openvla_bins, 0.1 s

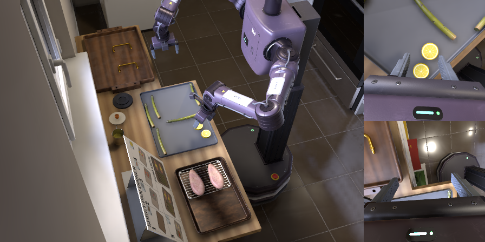R -84 -350 2140, 7 49 87, 97 -23 5, 110. L 83 1 1958, -25 46 85, 57 -64 52, 58. Base. Camera 1592, -1 -63 -78

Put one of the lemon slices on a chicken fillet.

128 128 128 128 128 128 255 127 128 136 128 124 127 134 128 128 128
